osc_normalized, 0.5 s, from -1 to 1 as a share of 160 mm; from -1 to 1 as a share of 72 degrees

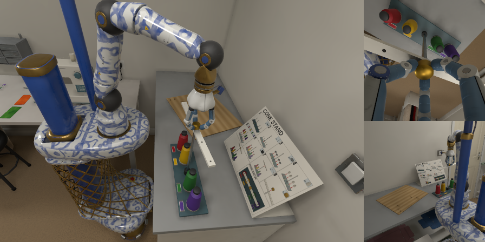R 412 -209 1179, 1 1 -100, 6 -100 -1, 23, tips 0 -20 146, 18 10 146, -16 10 146. Base. Camera 274 -671 1603, 13 74 -66, 99 -10 9

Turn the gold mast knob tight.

[-0.001, 0.001, -0.001, 0.010, 0.008, -0.825, 0.88, 0.000, 0.000, 0.000, 0.000, 0.000, 0.000, 0.000, 0.000, 0.000, 0.000, 0.000, 0.000]
